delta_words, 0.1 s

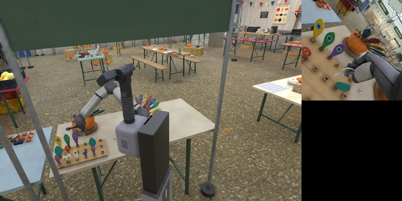R -547 765 1067, -2 100 -1, -36 0 93, 0, tips 12 30 104, 20 41 105, 5 42 105, -9 34 50. Base. Camera 936, -2 43 90, 100 5 0

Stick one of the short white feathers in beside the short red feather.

R right 11 up 63 away 41 tipnear 1 ccw 1 tipleft 4t505531484i494484492m498485491r500501499 B500500500
